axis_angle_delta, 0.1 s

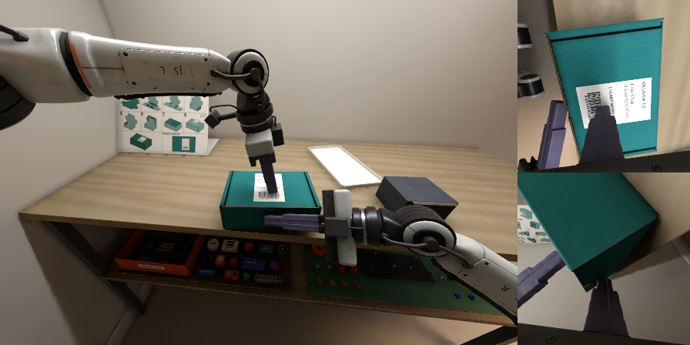R 427 -2 56, 29 90 -33, -67 -6 -74, 0. L 501 -2 93, 9 -21 -97, 99 8 8, 0. Base. Head 4 34. Camera 158 7 365, 83 6 -55, 7 -100 0

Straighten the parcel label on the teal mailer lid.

right position: 1.9 0.0 0.0; rotation: -0.13 -0.27 -0.95 0.7
left position: -0.1 0.0 -0.5; rotation: -0.07 1.00 0.00 3.0; gripper: 0.0
base: 0.0 0.0 0.0
